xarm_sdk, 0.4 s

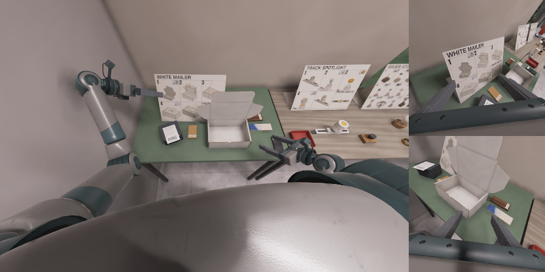R 370 -395 150, 72 29 -64, 40 -91 4, 86. L 692 155 278, 37 -68 -63, -66 -67 33, 128. Base. Camera 118 -13 784, 48 -9 -87, -18 -98 0
right.set_servo_cartesian([369.8, -394.9, 150.3, 176.8, -50.5, 26.3])
right.set_gripper_position(569)
left.set_servo_cartesian([691.9, 155.5, 277.9, 152.4, -44.4, -24.6])
left.set_gripper_position(850)
base.move(0.0, 0.0, 0.0)

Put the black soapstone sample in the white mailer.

right.set_servo_cartesian([363.4, -496.8, 104.8, 179.4, -36.0, 3.7])
right.set_gripper_position(536)
left.set_servo_cartesian([691.7, 156.1, 278.0, 152.3, -44.5, -24.6])
